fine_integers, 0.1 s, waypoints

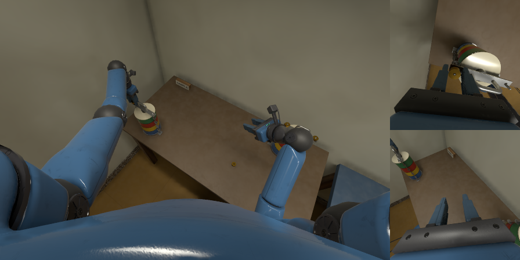R 481 -208 1108, 64 39 -66, 59 -81 9, 36. L 672 403 982, 0 0 -100, -39 -92 0, 33. Base. Camera 97 5 1697, 50 4 -87, 7 -100 0
48115,-20838,110819,-25624,-8909,-11939,3631,67199,40348,98231,30758,-6250,-44,3305,0,0,0

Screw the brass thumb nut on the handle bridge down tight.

48061,-20799,110804,-25623,-8909,-11941,3631,67201,40360,98222,30755,-6284,-37,5,6,13,4
